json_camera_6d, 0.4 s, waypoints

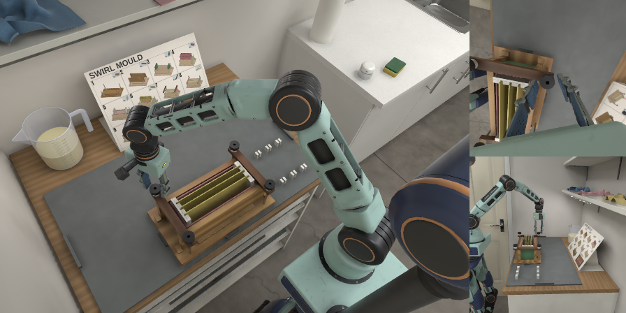R -231 88 1001, -7 57 82, -90 -40 19, 48. Base. Camera 1052, 8 -57 -82
{"arm": {"position": [-0.231, 0.088, 1.001], "rotation": [-0.435, 0.723, -0.536, -0.898, -0.396, 0.195], "gripper": 0.048}, "base": [0.000, 0.000, 0.000]}

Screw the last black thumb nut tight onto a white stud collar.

{"arm": {"position": [-0.230, 0.088, 1.001], "rotation": [-0.697, 0.563, -0.444, -0.713, -0.606, 0.352], "gripper": 0.000}, "base": [0.000, 0.000, 0.000]}
